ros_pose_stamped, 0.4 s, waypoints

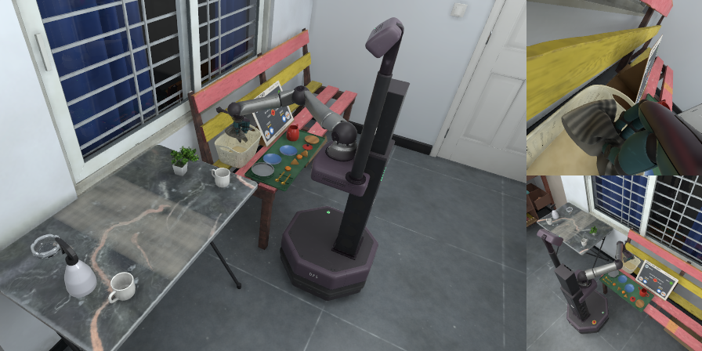R 673 -102 669, 2 -1 -100, 15 -99 1, 3, tips 19 37 123, 20 60 124, 3 51 127, -12 48 122, -28 49 109. Base. Camera -202 1465 1771, 32 -72 -62, -89 -45 7
pose: {position: {x: 0.6726, y: -0.1018, z: 0.6694}, orientation: {x: 0.997, y: 0.073, z: 0.008, w: 0.006}}
gripper: {position: 0.0030}
thumb: {thumb_x: 0.0192, thumb_y: 0.0375, thumb_z: 0.1227}
index: {index_x: 0.0197, index_y: 0.0598, index_z: 0.1242}
middle: {middle_x: 0.0029, middle_y: 0.0511, middle_z: 0.1272}
ring: {ring_x: -0.0125, ring_y: 0.0475, ring_z: 0.1219}
little: {little_x: -0.0275, little_y: 0.0495, little_z: 0.1094}
base: {forward: 0.0000, left: 0.0000, turn_left: 0.000}

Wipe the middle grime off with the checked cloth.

pose: {position: {x: 0.6823, y: -0.0610, z: 0.7766}, orientation: {x: 0.970, y: 0.239, z: 0.027, w: 0.040}}
gripper: {position: 0.0000}
thumb: {thumb_x: 0.0198, thumb_y: 0.0674, thumb_z: 0.1076}
index: {index_x: 0.0198, index_y: 0.0440, index_z: 0.1182}
middle: {middle_x: 0.0051, middle_y: 0.0367, middle_z: 0.1194}
ring: {ring_x: -0.0125, ring_y: 0.0473, ring_z: 0.1218}
little: {little_x: -0.0275, little_y: 0.0499, little_z: 0.1094}
base: {forward: 0.0000, left: 0.0001, turn_left: 0.000}
